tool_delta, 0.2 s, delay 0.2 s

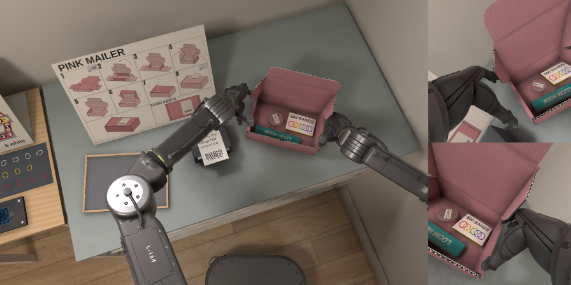R 338 1010 360, -24 97 6, 26 0 96, 61, tips 13 -11 102, 13 89 104, 5 37 62, -9 33 56, -18 33 50. L 92 953 408, 26 97 -3, -26 4 -96, 81, tips 13 11 103, 20 -88 105, 5 -90 105, -9 -34 56, -18 -33 50. Base. Camera 1888, 0 95 30, 100 0 0

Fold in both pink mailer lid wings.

R496499514505500501483t497505501i499486503m500500500r500501500l500499500 L532504519522492505500i501499500m500500500r500500499l500500500 B500500500
